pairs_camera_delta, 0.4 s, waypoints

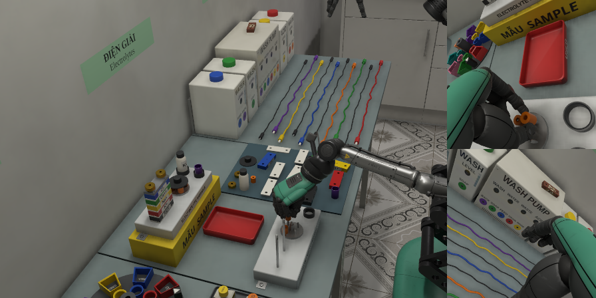R 437 -479 1703, 9 83 56, -93 -13 34, 96, tips 15 -12 123, 21 106 124, 4 106 125, -13 107 122, -28 104 102. L 167 170 1247, 8 83 55, 99 -15 7, 4, tips 15 -32 124, 16 -59 125, 7 -44 67, -10 -42 59, -21 -41 53. Base. Camera 929, -8 -83 -56

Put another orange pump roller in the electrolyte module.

R: position x=+0 y=+0 z=+0 | L: position x=+1 y=+7 z=+3 grip=-4 thumb thumb_x=+1 thumb_y=-5 thumb_z=-1 index index_x=+1 index_y=+5 index_z=-1 middle middle_x=+0 middle_y=+0 middle_z=+0 ring ring_x=+0 ring_y=+0 ring_z=+0 little little_x=+0 little_y=+0 little_z=+0 | base forward=+0 left=+0 turn_left=+0.0
